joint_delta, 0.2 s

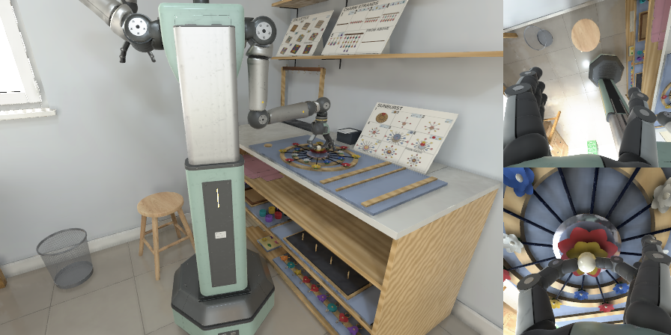R joints -4 -8 75 109 10 -101 -1, 131 -563 856, -1 1 -100, 11 -99 -1, 21, tips 0 -20 128, 23 85 142, 0 18 130, -23 83 143. L joints 161 52 -139 121 -83 39 -127, 411 331 1315, 0 0 -100, 0 -100 0, 126, tips 0 76 145, 23 -74 147, 0 -74 147, -23 -74 147. Torso joints 889. Base. Camera -1118 34 1308, 91 -17 -38, -19 -98 -2

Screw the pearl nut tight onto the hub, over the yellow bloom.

R482506470499584501668485t500505498i500498501m500491496r500496502 L500500500500500500500500 B500500500
